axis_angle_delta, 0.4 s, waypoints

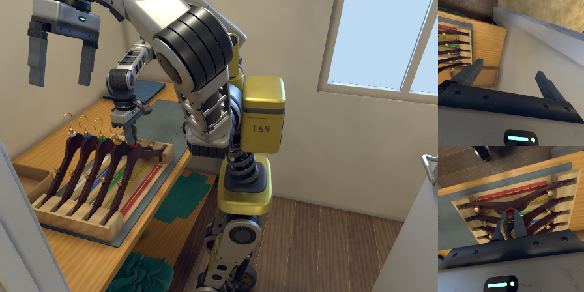R 345 -29 612, 0 0 -100, 19 98 0, 13. L 301 305 957, 19 35 -92, 12 92 37, 110. Base. Camera -26 798 1166, 8 -83 -56, -99 -10 0

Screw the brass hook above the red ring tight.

right rotation: 0.00 0.00 -1.00 55.0; gripper: 0.0
left position: 0.0 0.0 0.0
base: 0.0 0.0 0.0
